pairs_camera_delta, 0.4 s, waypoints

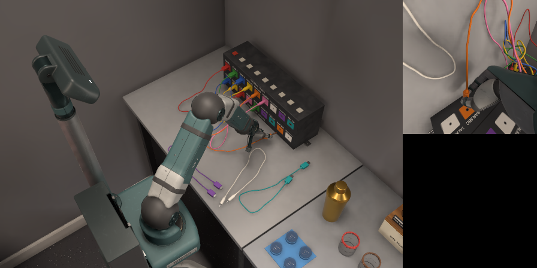R 276 7 1815, 84 24 48, -44 -20 87, 2, tips 15 35 124, 16 59 126, 7 44 63. Base. Camera 1497, -6 -62 -78

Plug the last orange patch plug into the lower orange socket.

position x=+5 y=-3 z=+2 rotation rx=+1.8 ry=+1.5 rz=-4.8 grip=-2 thumb thumb_x=+1 thumb_y=+11 thumb_z=-3 index index_x=+2 index_y=-11 index_z=-3 middle middle_x=+0 middle_y=+0 middle_z=+1 | base forward=+0 left=+0 turn_left=+0.0
